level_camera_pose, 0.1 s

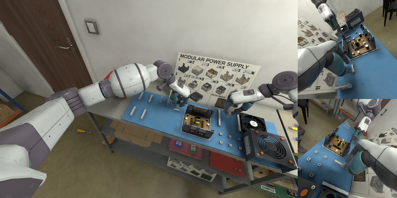R 439 563 408, -1 100 0, -95 -1 32, 0, tips 22 45 153, 24 74 154, 9 56 78. L 176 597 491, 0 100 0, -98 0 17, 3, tips 21 -42 154, 24 -75 155, 8 -54 92. Base. Head 14 48. Camera 1517, 0 75 67, 100 0 0
R610641352499600500405499532000t500500500i500500500m500500500 L544649373500600500402500517003t500500500i500500500m500500500 B500500500 E500500

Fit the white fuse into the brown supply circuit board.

Rt501508498i501491497 L544652373502600501402502517002i500500501
